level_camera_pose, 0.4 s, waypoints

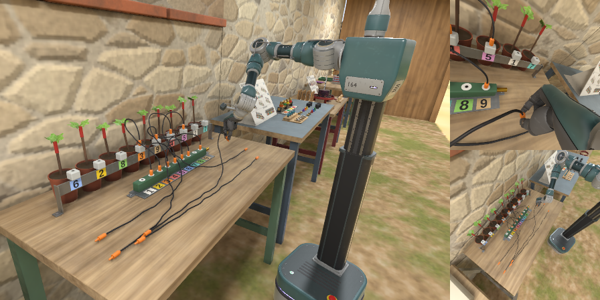R 35 442 1296, -9 100 -3, -40 0 91, 0, tips 9 37 124, 16 58 126, 6 45 63, -10 43 56, -22 41 51. Base. Camera 558, 2 37 93, 100 -6 0
R509610574491600497460500591000t500500500i500500500m500500500r500500500l500500500 B500500500

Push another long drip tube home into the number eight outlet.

R487615565451587497493500600000t503511497i502489496l501499501
